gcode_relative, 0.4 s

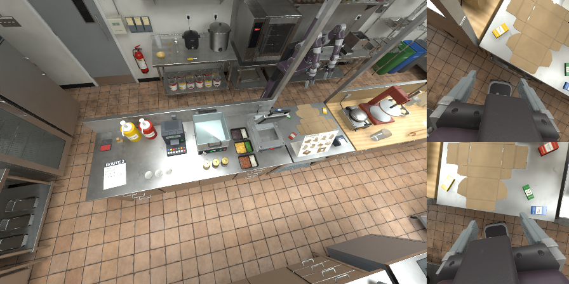R 389 -170 356, 42 1 -91, 0 -100 -1, 94. L 389 169 356, 42 0 -91, 0 -100 0, 94. Base. Camera 958 -1924 1540, -35 27 -90, 50 87 6

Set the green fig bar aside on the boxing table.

T1 G91 G1 X4.8 Y1.3 Z-1.2 A0.0 B0.2 C0.0 S94.0
T2 G91 G1 X4.8 Y1.6 Z-1.5 A0.0 B0.2 C0.0 S94.0
M100 (base) 99.8 -1.1 -9.6
